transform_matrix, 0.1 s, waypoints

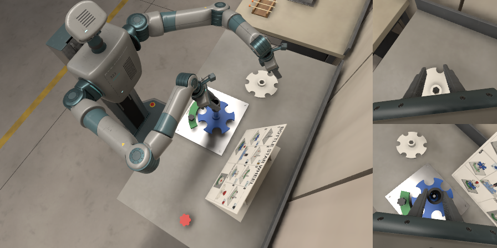R 591 85 195, 35 29 -89, 63 -78 0, 41. L 776 432 121, 40 27 -87, 57 -82 1, 49. Base. Camera 834 -398 1204, -29 30 -91, 87 49 -12
right matrix: 0.694 0.628 0.352 0.591 0.559 -0.778 0.287 0.085 0.454 -0.003 -0.891 0.195; gripper: 0.041
left matrix: 0.715 0.571 0.404 0.776 0.500 -0.821 0.274 0.432 0.489 0.006 -0.872 0.121; gripper: 0.049
base: 0.000 0.000 0.000

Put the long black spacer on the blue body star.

right matrix: 0.692 0.629 0.354 0.591 0.560 -0.777 0.287 0.085 0.456 0.000 -0.890 0.191; gripper: 0.031
left matrix: 0.715 0.571 0.404 0.776 0.500 -0.821 0.275 0.433 0.489 0.006 -0.872 0.121
